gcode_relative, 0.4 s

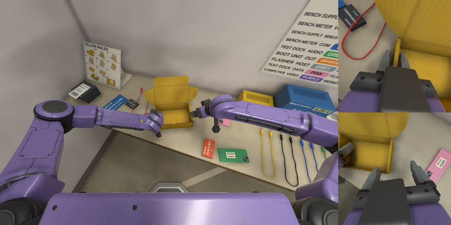R 500 -160 132, 50 18 -85, 38 -93 3, 85. L 551 86 30, 71 7 -70, 10 -99 1, 28. Base. Head 0 56. Camera 117 0 686, 56 0 -83, 0 -100 0

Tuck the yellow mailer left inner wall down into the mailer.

T1 G91 G1 X-81.2 Y-75.4 Z-0.9 A-3.0 B3.8 C24.4 S85.2
T2 G91 G1 X-1.3 Y2.2 Z0.7 A7.4 B1.2 C-0.3 S28.2
